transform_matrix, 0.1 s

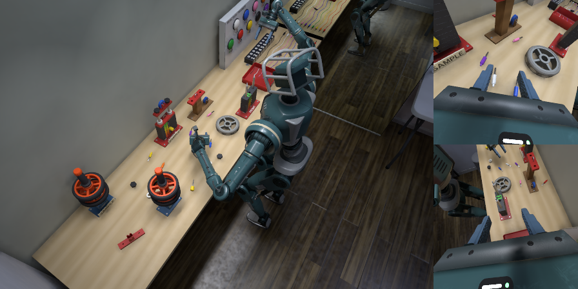R 394 -413 417, 3 69 -73, 100 -4 1, 66. L 442 197 109, 45 -71 -54, -84 -54 0, 53. Base. Camera -249 1058 1521, 33 -49 -81, -84 -54 -1
right matrix: 0.024 0.999 0.030 0.394 0.725 -0.038 0.688 -0.413 0.688 0.005 -0.725 0.417; gripper: 0.066
left matrix: 0.293 -0.844 0.450 0.442 -0.456 -0.536 -0.710 0.197 0.840 0.002 -0.542 0.109; gripper: 0.053
base: 0.000 0.000 0.000

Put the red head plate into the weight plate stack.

right matrix: 0.018 1.000 0.024 0.409 0.703 -0.030 0.711 -0.405 0.711 0.005 -0.703 0.452
left matrix: 0.293 -0.844 0.449 0.442 -0.457 -0.536 -0.710 0.197 0.840 0.003 -0.543 0.109
